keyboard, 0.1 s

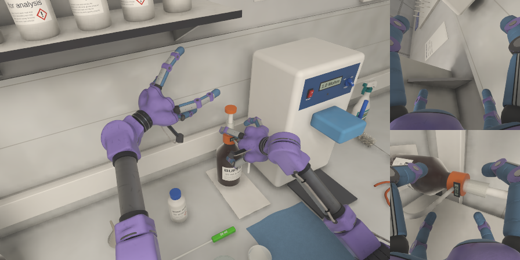R 133 620 756, -35 50 79, 50 -61 61, 133, tips 0 -77 179, 76 0 179, 0 75 179, -75 0 179. L -47 349 717, 64 -17 75, 11 99 13, 195, tips 0 110 179, 110 0 179, 0 -110 179, -110 0 179. Camera 903, -4 59 80, 100 6 0

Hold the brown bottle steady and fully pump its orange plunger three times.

R> a6 f8 w13 x4 thumb 0 -3 0 index 3 0 0 middle 0 3 0 ring -3 0 0 L> d1 f1 s1
